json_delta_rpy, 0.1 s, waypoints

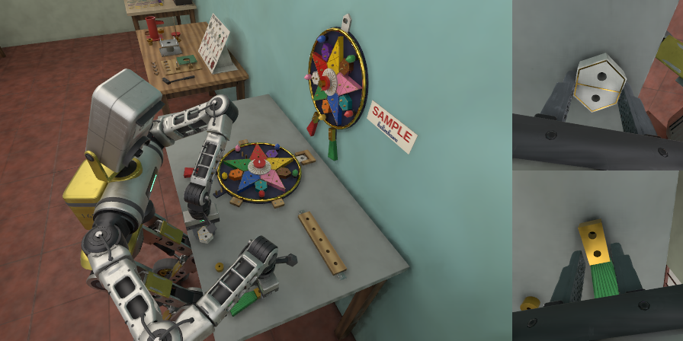R 446 -241 43, -1 -1 -100, 44 -90 0, 31. L 250 -37 25, 0 0 -100, -94 -34 0, 47. Base. Camera 433 -613 900, 0 71 -70, 100 0 0

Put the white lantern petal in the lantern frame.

{"right": {"position": {"x": 0.1, "y": 0.6, "z": 0.4}, "rotation": {"roll": 0.3, "pitch": 0.0, "yaw": 0.1}}, "left": {"position": {"x": 2.3, "y": 9.0, "z": 31.5}, "rotation": {"roll": 0.1, "pitch": 0.0, "yaw": -0.5}, "grip": 0.34}}
